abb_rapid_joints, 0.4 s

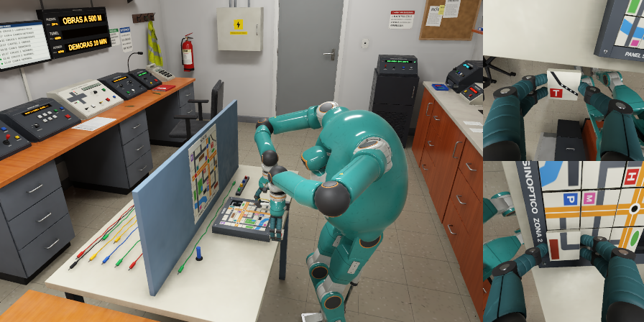R joints 70 42 -76 120 -112 86 -69, 325 -77 50, 1 0 -100, 94 -33 1, 48, tips 0 -32 145, 12 33 147, -12 33 146. L joints 77 70 -79 129 -98 78 -30, 334 209 113, -1 2 -100, -29 -96 -2, 44, tips 0 30 145, 12 -30 146, -12 -30 147. Torso joints 486. Base. Camera 536 1251 910, -6 -90 -43, -100 8 -1
T_ROB_R: MoveAbsJ [70.1,42.3,-76.2,119.9,-111.7,86.3,-68.9], vmax, fine, tool0;
T_ROB_R: g_MoveTo 47.8;
T_ROB_R: Set_thumb [0.0,-32.0,144.7];
T_ROB_R: Set_index [11.5,33.0,146.5];
T_ROB_R: Set_middle [-11.5,32.9,146.4];
T_ROB_L: MoveAbsJ [77.5,70.1,-78.8,129.3,-97.8,78.3,-30.2], vmax, fine, tool0;
T_ROB_L: g_MoveTo 43.6;
T_ROB_L: Set_thumb [0.0,30.4,145.2];
T_ROB_L: Set_index [11.5,-30.3,146.4];
T_ROB_L: Set_middle [-11.5,-30.4,146.5];
Set_torso [485.7];
Set_base [0.0,0.0,0.0];

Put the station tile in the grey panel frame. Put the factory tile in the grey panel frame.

T_ROB_R: MoveAbsJ [70.1,50.6,-72.2,126.0,-106.9,87.5,-64.9], vmax, fine, tool0;
T_ROB_R: g_MoveTo 68.3;
T_ROB_R: Set_thumb [0.0,-43.3,145.3];
T_ROB_R: Set_index [11.5,41.5,146.5];
T_ROB_R: Set_middle [-11.5,42.4,146.5];
T_ROB_L: MoveAbsJ [82.9,48.0,-79.5,113.9,-97.9,81.9,-24.3], vmax, fine, tool0;
T_ROB_L: g_MoveTo 28.7;
T_ROB_L: Set_thumb [0.0,17.7,141.8];
T_ROB_L: Set_index [11.5,-19.6,143.8];
T_ROB_L: Set_middle [-11.5,-18.7,143.8];
Set_base [-0.1,-0.1,0.0];
